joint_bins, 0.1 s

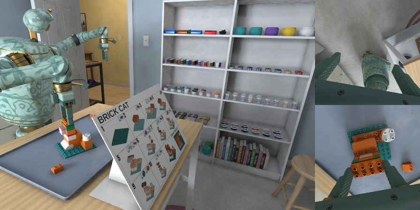R joints 130 100 -108 116 -134 124 -56, 360 -501 132, 0 -1 -100, 49 -87 1, 63. L joints 139 61 -106 99 157 -130 98, 479 352 274, -1 0 -100, 23 -97 -1, 110. Torso joints 234. Base. Camera 568 -1284 462, 20 92 -34, 98 -20 2

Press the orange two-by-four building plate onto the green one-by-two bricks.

128 129 128 128 128 127 128 122 128 128 128 128 128 128 128 255 128 128 128 128
